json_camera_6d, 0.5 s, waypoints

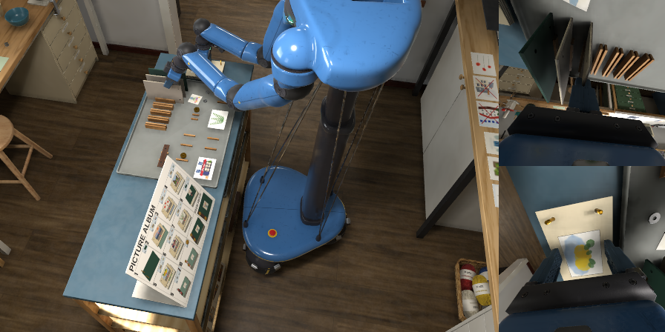R -199 -463 2048, 0 54 84, -15 83 -53, 81. L -345 -347 1874, -47 41 78, -17 83 -54, 3. Base. Camera 1510, 1 -54 -84
{"right": {"position": [-0.199, -0.463, 2.048], "rotation": [0.989, 0.125, -0.076, -0.147, 0.832, -0.535], "gripper": 0.081}, "left": {"position": [-0.345, -0.347, 1.874], "rotation": [0.865, 0.385, 0.323, -0.167, 0.827, -0.536], "gripper": 0.003}, "base": [0.000, 0.000, 0.000]}

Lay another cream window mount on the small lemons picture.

{"right": {"position": [-0.197, -0.472, 2.021], "rotation": [0.997, -0.014, 0.071, 0.048, 0.862, -0.504], "gripper": 0.065}, "left": {"position": [-0.342, -0.349, 1.818], "rotation": [0.863, 0.364, 0.350, -0.218, 0.894, -0.392], "gripper": 0.000}, "base": [0.000, 0.000, 0.000]}
